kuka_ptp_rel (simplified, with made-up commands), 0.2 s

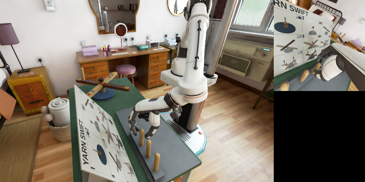R joints -41 39 89 -70 76 113, 641 287 111, 19 0 -98, 44 -89 9, 34, tips 21 39 176, 34 95 178, 9 94 178, -14 57 94, -30 55 85. Torso joints 539. Base. Camera 882 619 577, -47 -71 -53, -84 55 0

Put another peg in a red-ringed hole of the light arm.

GRIP(28.2)
SET_thumb({thumb_x -0.4, thumb_y 4.6, thumb_z 0.0})
SET_index({index_x -0.3, index_y -3.3, index_z 0.2})
SET_middle({middle_x 0.1, middle_y -5.2, middle_z -0.1})
